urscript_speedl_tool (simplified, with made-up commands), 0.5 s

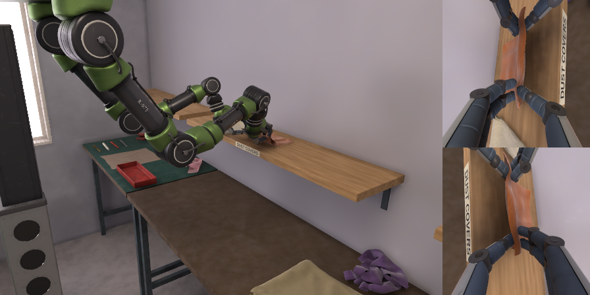R 175 412 1315, 40 55 73, 50 -80 33, 0, tips 0 -6 146, 12 10 148, -12 10 148. L 106 410 1413, 83 55 9, -50 80 -34, 0, tips 0 9 146, 12 -8 148, -12 -5 147. Base. Camera 1607, 0 33 94, 100 0 0

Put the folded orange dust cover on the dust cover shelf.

right: speedl(in_tool([-0.002, -0.035, 0.001, 0.02, 0.00, 0.01]), a=5)
right: rq_move(255)
right: set_thumb([0.000, 0.000, 0.000])
right: set_index([0.000, 0.000, 0.000])
right: set_middle([0.000, 0.000, 0.000])
left: speedl(in_tool([-0.002, 0.037, -0.001, -0.02, 0.00, -0.02]), a=5)
left: rq_move(255)
left: set_thumb([0.000, 0.000, 0.000])
left: set_index([0.000, 0.000, 0.000])
left: set_middle([0.000, 0.000, 0.000])
set_base([0.000, 0.000, 0.000])
